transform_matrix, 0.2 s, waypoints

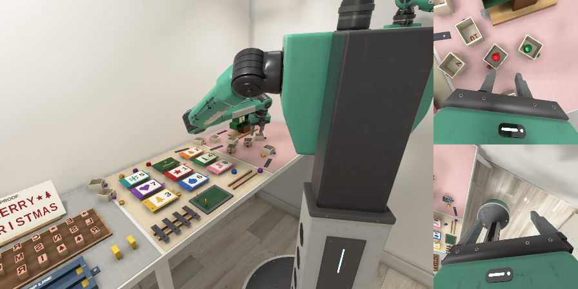R 492 -304 1244, 0 0 -100, 0 -100 0, 110. L 578 249 859, 29 16 -94, 46 -89 -1, 44. Base. Camera -631 201 1366, 88 20 -43, 20 -98 -6
right matrix: 1.000 0.000 -0.003 0.492 0.000 -1.000 0.001 -0.304 -0.003 -0.001 -1.000 1.244; gripper: 0.110
left matrix: 0.838 0.462 0.290 0.578 0.434 -0.887 0.157 0.249 0.329 -0.005 -0.944 0.859; gripper: 0.044
base: 0.000 0.000 0.000

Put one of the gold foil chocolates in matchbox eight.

right matrix: 1.000 0.000 -0.002 0.492 0.000 -1.000 0.000 -0.304 -0.002 0.000 -1.000 1.244
left matrix: 0.914 0.333 0.231 0.548 0.322 -0.943 0.087 0.238 0.246 -0.005 -0.969 0.851
